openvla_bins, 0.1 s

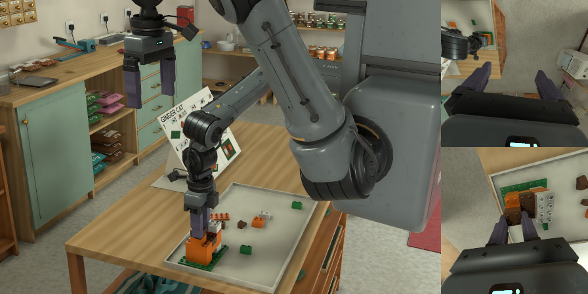R -53 217 1361, -1 92 38, 41 -35 85, 30. L -137 -104 1030, -1 92 38, -53 32 -78, 94. Base. Camera 831, 0 -92 -38

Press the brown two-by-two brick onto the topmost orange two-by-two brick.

128 129 128 128 128 128 1 128 128 128 128 128 128 255 128 128 128
